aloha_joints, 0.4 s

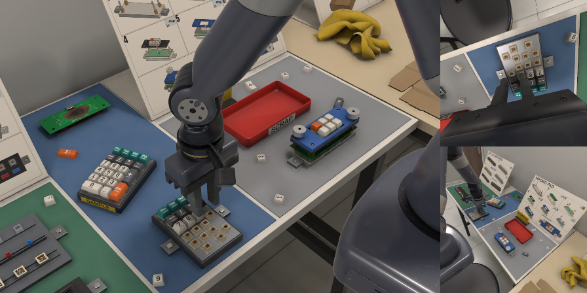R joints -30 44 105 -2 32 39, 386 185 847, 0 -3 -100, 12 99 -3, 26. Torso joints 539. Base. Camera -10 604 1477, 49 -57 -66, -76 -65 0
[-0.528, 0.777, 1.832, -0.043, 0.552, 0.688, 0.23, 0.539, 0.000, 0.000, 0.000]

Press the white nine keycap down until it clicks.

[-0.470, 0.705, 1.874, -0.050, 0.580, 0.703, 0.25, 0.539, 0.000, 0.000, 0.000]
